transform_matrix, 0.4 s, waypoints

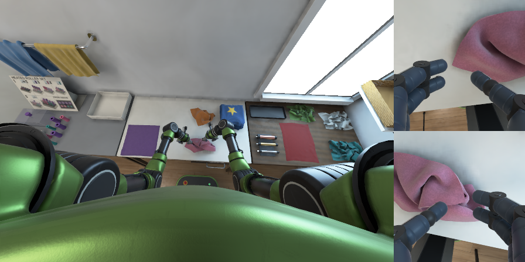R 444 -76 883, 5 7 -100, 30 -95 -5, 30, tips 0 -23 145, 12 24 146, -12 24 146. L 421 109 858, 4 -3 -100, -23 -97 2, 29, tips 0 22 144, 12 -23 146, -12 -24 146. Base. Head 3 66. Camera 92 3 1826, 41 2 -91, 5 -100 0
right matrix: 0.953 0.298 0.052 0.444 0.295 -0.953 0.066 -0.076 0.069 -0.048 -0.996 0.883; gripper: 0.030; thumb: 0.000 -0.023 0.145; index: 0.012 0.024 0.146; middle: -0.012 0.024 0.146
left matrix: 0.973 -0.229 0.039 0.421 -0.228 -0.973 -0.031 0.109 0.045 0.021 -0.999 0.858; gripper: 0.029; thumb: 0.000 0.022 0.144; index: 0.012 -0.023 0.146; middle: -0.012 -0.024 0.146
base: 0.000 0.000 0.000
head: 0.049 1.151

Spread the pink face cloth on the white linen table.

right matrix: 0.968 0.243 -0.069 0.445 0.253 -0.929 0.271 -0.074 0.002 -0.279 -0.960 0.836; gripper: 0.033; thumb: 0.000 -0.026 0.146
left matrix: 0.915 -0.400 -0.045 0.430 -0.403 -0.910 -0.097 0.103 -0.002 0.107 -0.994 0.799; gripper: 0.033; thumb: 0.000 0.026 0.146; index: 0.012 -0.024 0.147; middle: -0.012 -0.025 0.147
